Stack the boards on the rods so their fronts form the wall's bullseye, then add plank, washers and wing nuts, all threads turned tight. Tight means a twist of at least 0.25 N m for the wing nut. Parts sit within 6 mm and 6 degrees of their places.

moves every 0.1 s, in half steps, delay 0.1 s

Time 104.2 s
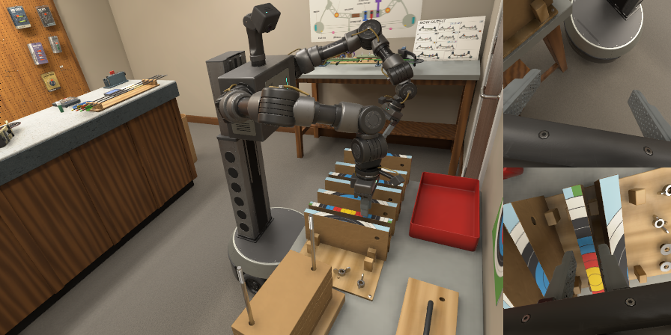C530 R565660440500600500449500414030e507571448 L619665577447585497494500600110e624566626

R499560499
R501540499
R500520500
hold
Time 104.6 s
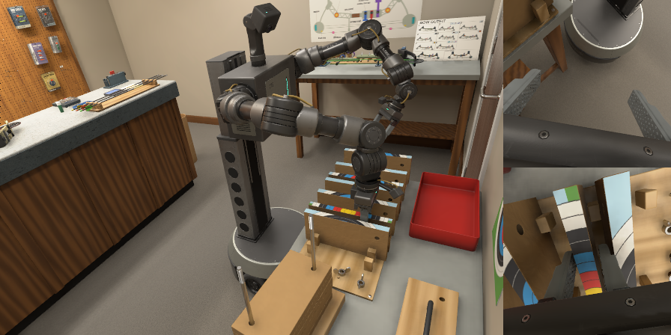C530 R565671439500600500449500414030e508577447 L620665577447585497494500600110e624566626

R500498500
R500500500500500500470
hold
hold
hold
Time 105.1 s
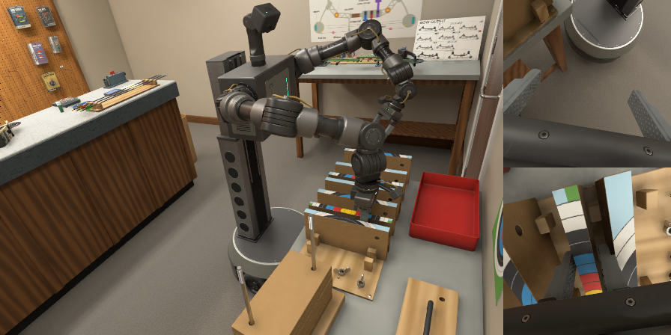C530 R565671439500600500449500414020e508577447 L619665577447585497494500600110e624566626

hold
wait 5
R499498501
hold
hold
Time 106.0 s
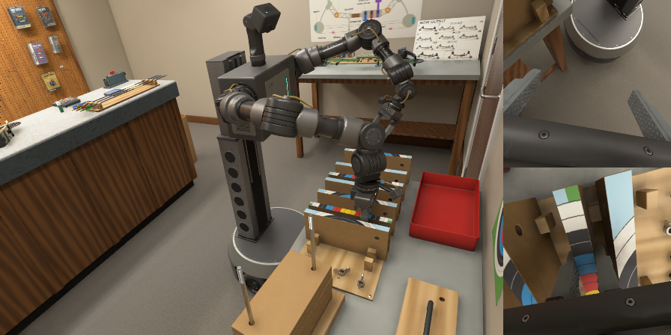C530 R565671440500600500449500414020e508577447 L619665577447585497494500600110e624566626

hold
R500468500
R501436501
R501400501
R499380501
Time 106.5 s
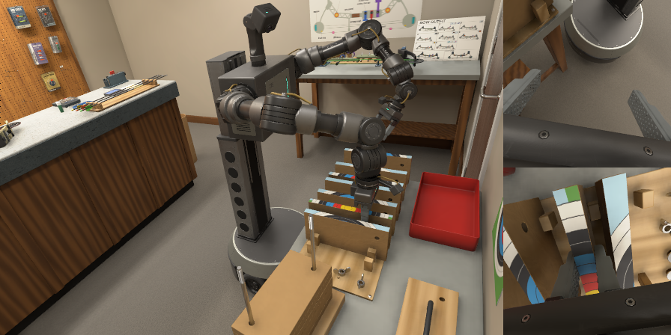C530 R565665439501600500449500414020e507574447 L620665577447585497494500600110e624566626

R500366500e489420523
R500368503504502499500e489410531
R496382510518508490500e463430515
R489398517534514480500e435464490
